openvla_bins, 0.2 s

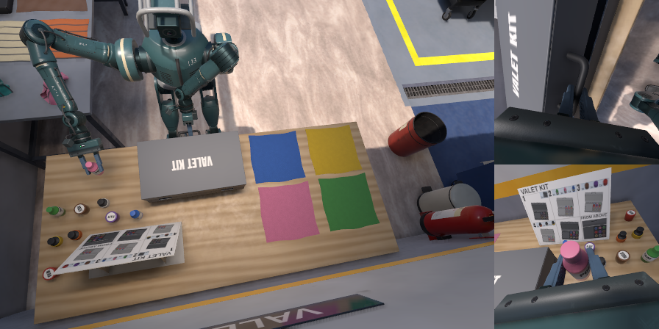R -617 23 1012, 19 94 29, -95 25 -19, 38. L -283 -157 1249, 1 79 61, -20 -59 78, 12. Base. Camera 1287, 10 -31 -94

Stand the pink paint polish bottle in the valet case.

128 128 128 128 128 128 75 132 127 105 124 127 129 18 128 128 128
